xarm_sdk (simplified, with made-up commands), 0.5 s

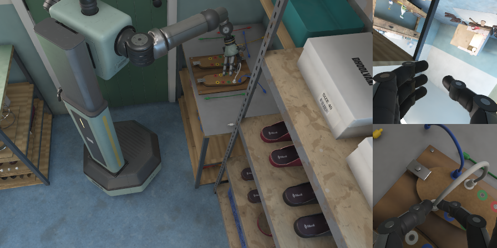R 598 -468 845, -15 -55 -82, -99 9 12, 4, tips 0 -12 144, 23 97 134, 0 10 145, -23 98 133. L -80 305 652, -99 -9 -6, 11 -95 -30, 22, tips 0 21 145, 23 -19 147, 0 -19 147, -23 -19 147. Base. Camera -577 -866 2089, 46 28 -84, 57 -82 4
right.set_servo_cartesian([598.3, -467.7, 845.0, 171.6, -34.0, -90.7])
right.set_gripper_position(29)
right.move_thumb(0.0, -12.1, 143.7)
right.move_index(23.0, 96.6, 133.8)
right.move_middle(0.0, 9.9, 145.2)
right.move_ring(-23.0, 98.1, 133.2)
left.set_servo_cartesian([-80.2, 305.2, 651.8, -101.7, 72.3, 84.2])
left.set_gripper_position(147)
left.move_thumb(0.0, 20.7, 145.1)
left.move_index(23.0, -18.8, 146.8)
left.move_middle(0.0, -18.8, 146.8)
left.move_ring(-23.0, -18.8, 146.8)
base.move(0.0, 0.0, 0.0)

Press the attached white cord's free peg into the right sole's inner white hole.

right.set_servo_cartesian([597.3, -467.7, 832.0, 171.6, -34.0, -90.7])
right.set_gripper_position(0)
right.move_thumb(0.0, -9.5, 143.3)
right.move_index(23.0, 96.6, 134.6)
right.move_middle(0.0, 5.5, 143.3)
right.move_ring(-23.0, 99.2, 132.2)
left.set_servo_cartesian([-80.0, 305.2, 651.7, -101.7, 72.3, 84.2])
left.move_thumb(0.0, 21.3, 145.1)
left.move_index(23.0, -18.5, 147.0)
left.move_middle(0.0, -18.5, 147.0)
left.move_ring(-23.0, -18.5, 147.0)
